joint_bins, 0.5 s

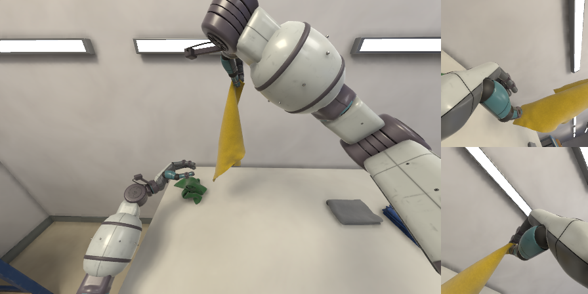R joints 106 25 -55 110 23 -110 48, 742 -57 1472, 52 -27 -81, 84 -2 54, 0, tips 21 48 154, 30 64 155, 6 61 153. L joints 30 20 -2 98 94 -46 28, 741 145 1071, 8 -100 5, -100 -8 -1, 41, tips 21 -27 153, 30 -89 155, 6 -89 155. Torso joints 525. Base. Head 0 30. Camera 171 0 1525, 87 0 -50, 0 -100 0

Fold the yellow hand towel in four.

128 128 128 128 128 128 128 0 128 128 128 128 128 128 128 128 128 131 132 134 120 137 121 122 90 128 128 128 128 128 128 128 128 128 128 128 128 128 128 128
